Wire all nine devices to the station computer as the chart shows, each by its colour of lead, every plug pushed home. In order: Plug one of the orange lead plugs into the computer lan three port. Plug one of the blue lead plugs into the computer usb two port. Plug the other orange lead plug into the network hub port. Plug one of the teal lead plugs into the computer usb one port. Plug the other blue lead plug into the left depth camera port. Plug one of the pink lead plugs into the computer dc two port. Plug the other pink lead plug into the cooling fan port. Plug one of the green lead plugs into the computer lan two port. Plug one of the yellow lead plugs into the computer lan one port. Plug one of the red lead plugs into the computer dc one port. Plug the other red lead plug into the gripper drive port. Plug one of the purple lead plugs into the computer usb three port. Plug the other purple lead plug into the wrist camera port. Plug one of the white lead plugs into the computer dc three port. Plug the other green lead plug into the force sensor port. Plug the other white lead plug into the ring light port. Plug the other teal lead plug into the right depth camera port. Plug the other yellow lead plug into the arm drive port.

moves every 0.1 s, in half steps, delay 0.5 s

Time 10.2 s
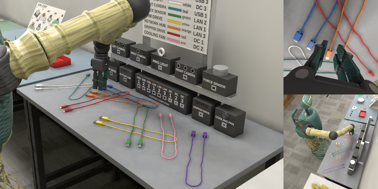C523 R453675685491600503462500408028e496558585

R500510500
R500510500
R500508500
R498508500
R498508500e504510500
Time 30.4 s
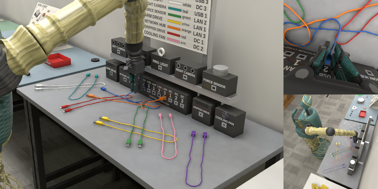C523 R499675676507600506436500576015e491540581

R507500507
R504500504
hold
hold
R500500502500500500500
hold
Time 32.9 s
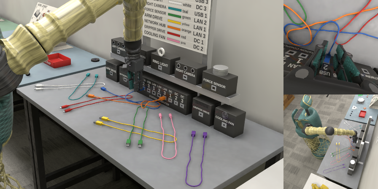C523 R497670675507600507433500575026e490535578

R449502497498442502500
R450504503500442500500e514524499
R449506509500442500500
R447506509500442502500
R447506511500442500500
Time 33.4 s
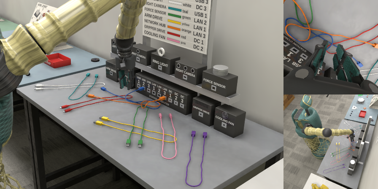C523 R486666667504599510406500533026e494533569

R447508511500442500500e507528513
R447512509500442500500e510534515
R451514509500442500530e508534517
R453518511500444500500
R455522509498444502500
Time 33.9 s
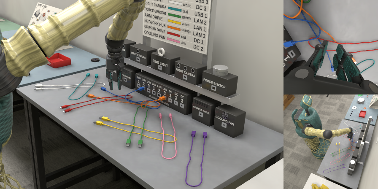C523 R473667668499600510401500484026e498538569

R459524508500448502500
R465522508500454500500e502532520
R472516505500464500500
R482510502500478500500
R490506501500490500500
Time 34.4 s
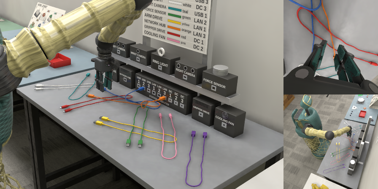C523 R459670671494600507425501434032e499546574

hold
hold
R500500500500500500472
R500506502
R500514504
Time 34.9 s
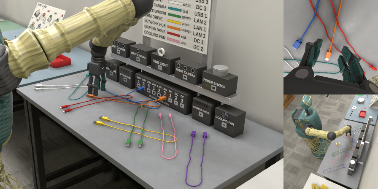C523 R450676672492600504459500409056e499553579

R500520502
R500522500
R500520500
R500518500
R500512500
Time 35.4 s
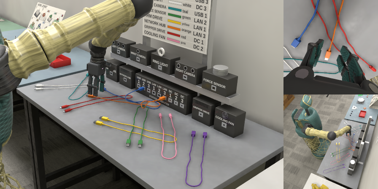C523 R449676673492600503461500408050e498554580

R500506500
hold
R500502500502500500472
hold
R500502500500500500500
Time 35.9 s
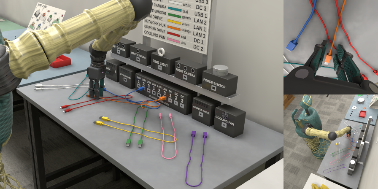C523 R449682673491600503461500408028e498556582

hold
hold
hold
R503480508500512500500e500494496
R508456517500526500500
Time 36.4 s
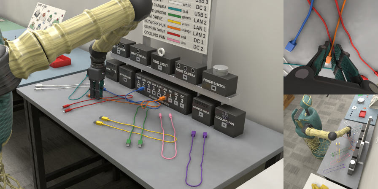C523 R450682673491600504461500408015e498556582

R514440523500540500500
R515440525500552500500
R515456525500556500500e482462502
R515476525500558500500e481474510
R514490523500558500500e479478514
R512494523500556500500e476476519
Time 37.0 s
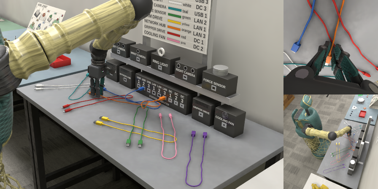C523 R451678675492600505452500412015e498554581

R510498521500556500500e474478521
R512496521500558500500e472478521
R514496521500558498500e470478521
R512496521500558498500
R512498521500556500500
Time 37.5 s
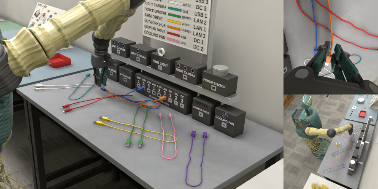C523 R455668681495600508415500448015e493545582

R512496521500556500500
R514496519500558500500e466482524
R512496521500558500500e468486523
R512498521500556498500e466488525
R514498521500556498500e467490527
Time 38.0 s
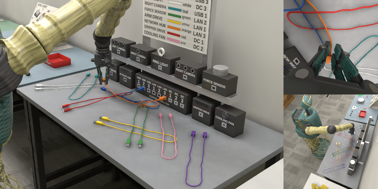C523 R458668687500600509400500500015e485539588

R516512522502552500500
R519524524502544500500
R518534520500528500500
R514530515500512500500
R507518507
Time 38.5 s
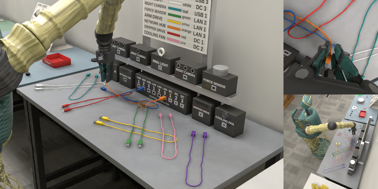C523 R462667693504600508414500551015e476535595

hold
hold
hold
R500500500
R502500502
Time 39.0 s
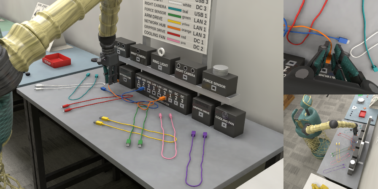C523 R466673698506600506436500576015e471539602

R515500513
R528500523500502498500e509522505
R529502525
R522502520
R516498515
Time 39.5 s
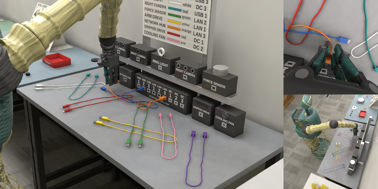C523 R467674698506600506435499576015e471539603

R511498511
R509498507
hold
hold
R507498505
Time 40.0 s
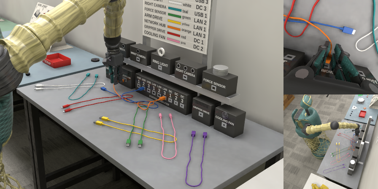C523 R473674704507600506436500577015e472544604

R509498507
R511498509
R513500511
R513500513
R511500511
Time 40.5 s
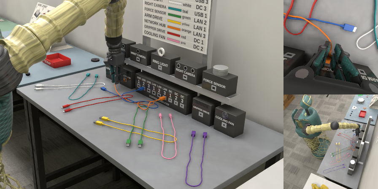C523 R474674704507600506436500577015e473545604

R511500509
hold
R509500505
R504500504
hold
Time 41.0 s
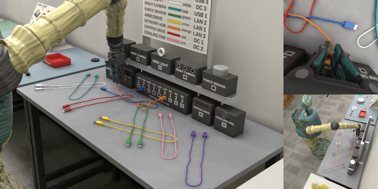C523 R475674706507600505436500577015e473547605

hold
R500500500500500500500
hold
hold
hold
R500500500500500500511
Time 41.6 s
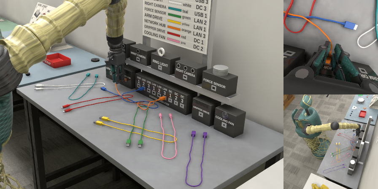C523 R475674705507600505436500577015e473546605

hold
hold
R500500500
R496492496502500498500
R487474487502498498500
R466458477502490500500
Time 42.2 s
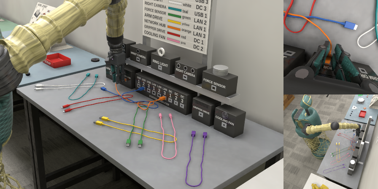C523 R475674706506600505436500577024e473546605

R432460465500474500500e493448475
R409474477500462500500e487464489
R400490522500456500500e478500518
R402500566498454500500e470534545
R410504587498456500500e466552558
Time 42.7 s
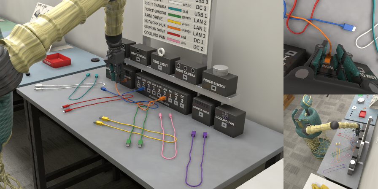C523 R473671704507600506435500576026e472543604

R419506593500458502530e464562560
R427512598500454502500e462576562
R450522600500452500500e466588558
R487536594502454500500
R520540576502462502500
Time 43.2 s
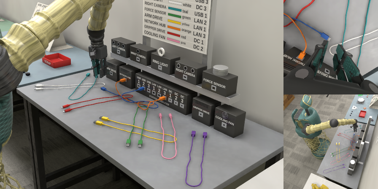C523 R449666709505600508412500547026e467539605

R531532549502474500500
R525522526502484500500
R513510511
hold
hold
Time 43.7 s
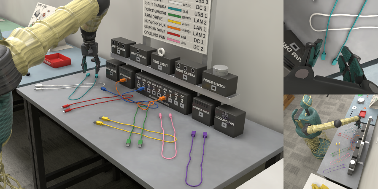C523 R437672734500600508400500507056e458560621

hold
R502506500502500500472
R504516500
R504522498
R502524498
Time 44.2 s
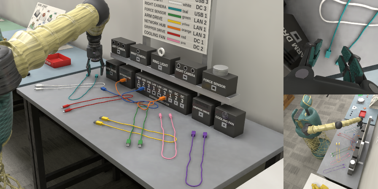C523 R442676740499600509400499496056e457571625

R500522500
R500518500
R500510500e504514502
R500504500e502508502
R500502500e500504502
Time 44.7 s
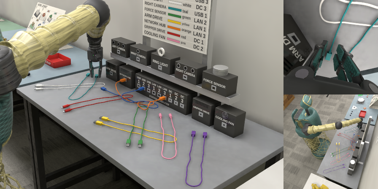C523 R442679739499600510400499497028e457572625

hold
hold
R500502500500500500472
hold
hold
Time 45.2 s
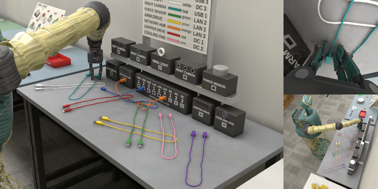C523 R442683739499600510400500497028e457575625

hold
hold
hold
R496476498
R489450491
R467432469
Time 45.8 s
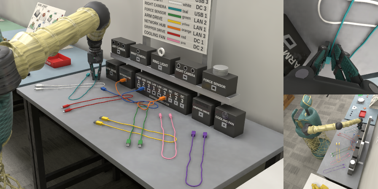C523 R442683739500600510400500497015e457576625

R450434443500502500500e515412468
R473450416498516500500e528408455
R514472400498530500500e539414444
R554488400498538502500e548428437
R579496406498542502500e548444439
R587500409498544502500e544450439
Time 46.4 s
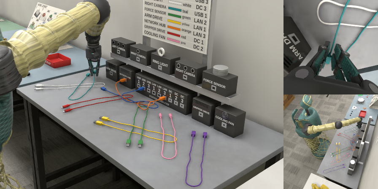C523 R439674737500600510400500497015e458567623

R586500411498544500500e538452440
R588498411498542500500e534456442
R588500411498542500500e532458442
R588500411498544500500e530462443
R586502415498542500500e527466445
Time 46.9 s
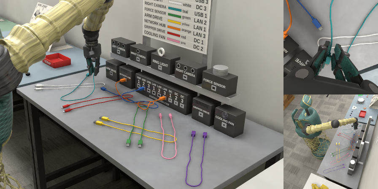C523 R445667712502599510403500523015e468544608

R581514428498538500500e524482457
R571526445498532500500e521498474
R549534471498520500500e515512492
R528534495e507520507
R510520503e501514510
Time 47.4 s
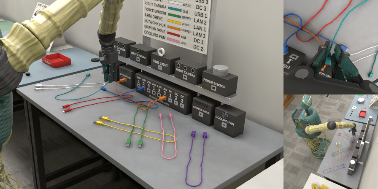C523 R468667688505600508420499560015e477532592

Re498502504
R498498500502500498500
hold
hold
hold
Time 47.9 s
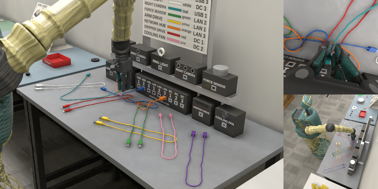C523 R484674676506600506436499577015e483532586

hold
hold
R498498502
hold
hold
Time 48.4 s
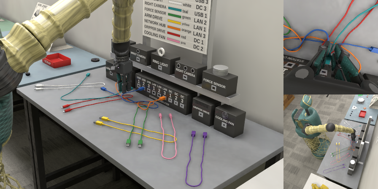C523 R484675676507600506436500577015e482532587

hold
R518498514
R535498529e518528502
R533500527
R524504520
R516498515
R511498511
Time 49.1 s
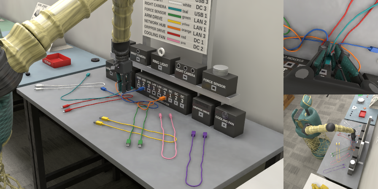C523 R484674677507600506436499577015e482532587

R509498509
hold
hold
R507498507
R509498509
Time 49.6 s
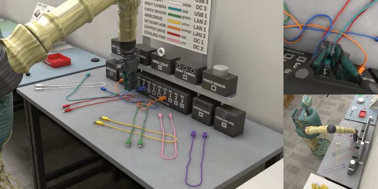C523 R491674682507600506436500577015e485538588

R511498509
R511500511
R509500509
hold
R509500509
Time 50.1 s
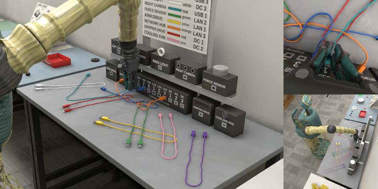C523 R492674683506600505436500577015e485539588

hold
R505500506
R502500504
hold
hold
R500500500500500500500
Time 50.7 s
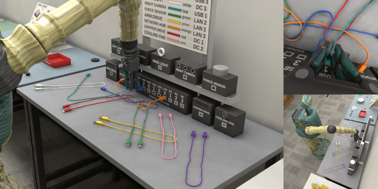C523 R493674684506600505436500577015e485540588

hold
hold
hold
R500500502500500500511
hold
hold
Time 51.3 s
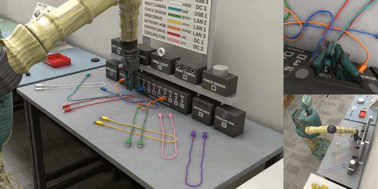C523 R493674683506600506436500577015e485539588

hold
R493492495
R485472487500498500500
R478460482500488500500
R472468477500468500500
R469482475498452500500e522492464
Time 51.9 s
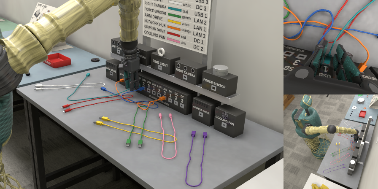C523 R493675684506600506436500577026e485539588

R471490475498444502500
R472492479498444502500
R470492483498444502500
R471494491496442500500e522518482
R472500499496442500500e521524490
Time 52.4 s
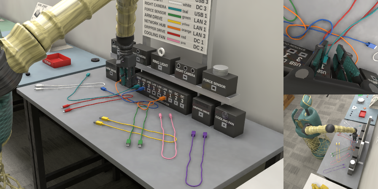C523 R488668679506600507424500565026e485533584

R475504507498444500500e518528498
R474504517498444500500
R472504525498444500500
R473506527496444500500
R473508529498444500530e504536522
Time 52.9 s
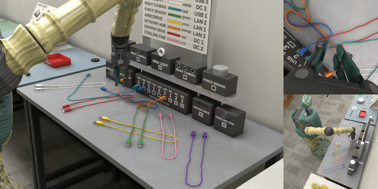C523 R481666675502600507402500522026e492535576

R469510533498444500500e501540528
R464518538498448498500e492538537
R455532551500460498500e479540552
R451538553500472500500e474540557
R462532540500486500500e478532544
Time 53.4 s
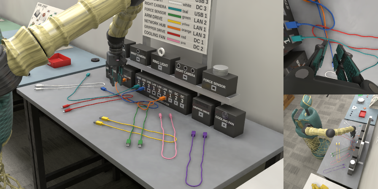C523 R473667680498600504407500464026e494543579

R476520524
hold
hold
hold
R500500500
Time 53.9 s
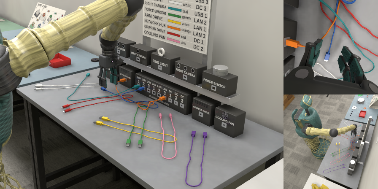C523 R462674692498600501427499432056e491554591

R498502502500500500472
R496510504500502500500
R496518504
R498524504
R500524502
R500520500
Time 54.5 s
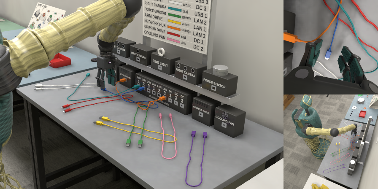C523 R460676694498600502427500432056e489556594

R500516498
R500510500
R500504500
R500502500
R500502500500500500472
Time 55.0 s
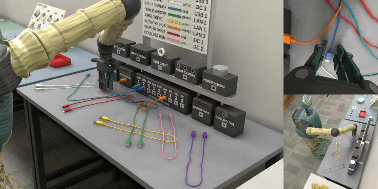C523 R460681695498600502426500432028e488559596

hold
hold
hold
hold
hold
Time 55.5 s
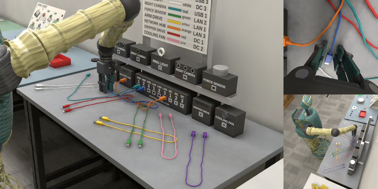C523 R460683695498600502426500432028e488560597

R497478506500512500500e500490496
R495452513500526500500
R496430519500540500500
R494422521500550500500
R494428521500554500500e474450503
R494442517500556500500e476460502
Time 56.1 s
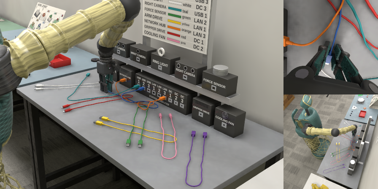C523 R460683695498600502426500433015e488560597

R495452515500556500500e474462505
R497454512500556500500e472462505
R497454512500556500500e472462505
R495458513500556500500e469464507
R497456512500556500500e469462507
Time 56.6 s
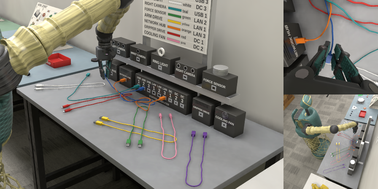C523 R458665700499600503405500470015e483548597

R495456513498556500500e468464505
R495456513500556500500e466466505
R497458512500556500500e466468505
R499460512500552500500e468472505
R501466514500546500500e473478507
